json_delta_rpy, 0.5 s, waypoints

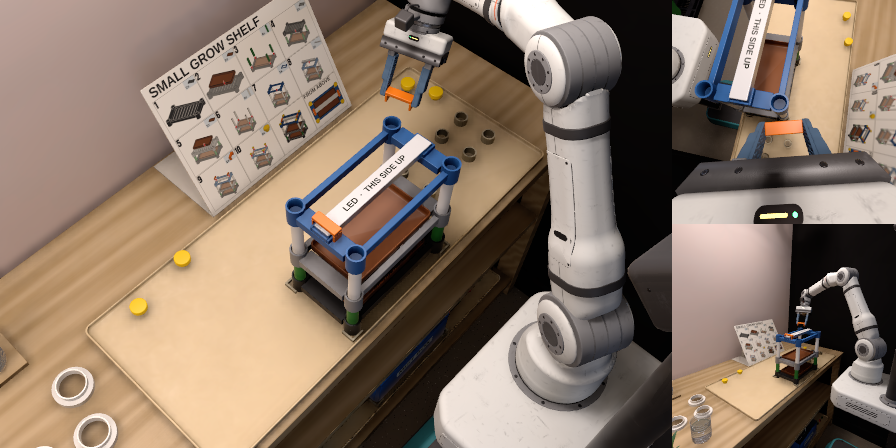R 543 -120 300, -14 48 -87, 96 29 0, 50. Base. Camera -27 625 1286, 39 -40 -83, -71 -70 0

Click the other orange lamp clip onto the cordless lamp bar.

{"arm": {"position": {"x": -64.6, "y": 29.7, "z": 32.1}, "rotation": {"roll": 0.3, "pitch": 0.2, "yaw": -11.5}, "grip": 0.34}}
